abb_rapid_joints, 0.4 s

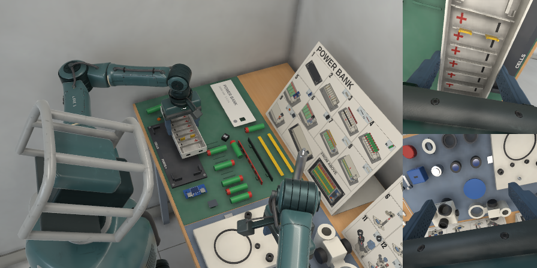R joints 141 42 -109 104 -50 98 -122, 376 -178 270, 0 0 -100, 0 100 0, 110. L joints 77 86 -73 116 91 -94 120, 363 407 52, 1 1 -100, -100 0 -1, 79. Torso joints 247. Base. Camera 85 -511 1125, 23 61 -76, 93 -36 -1
T_ROB_R: MoveAbsJ [141.1,41.8,-109.4,103.9,-50.4,97.7,-121.7], vmax, fine, tool0;
T_ROB_R: g_MoveTo 110.0;
T_ROB_L: MoveAbsJ [77.5,85.8,-73.1,115.7,90.7,-94.3,119.8], vmax, fine, tool0;
T_ROB_L: g_MoveTo 79.0;
Set_torso [246.7];
Set_base [0.0,0.0,0.0];

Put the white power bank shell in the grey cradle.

T_ROB_L: MoveAbsJ [77.1,87.2,-72.8,120.0,91.5,-94.0,122.7], vmax, fine, tool0;
T_ROB_L: g_MoveTo 70.0;
Set_base [-0.1,0.1,0.0];
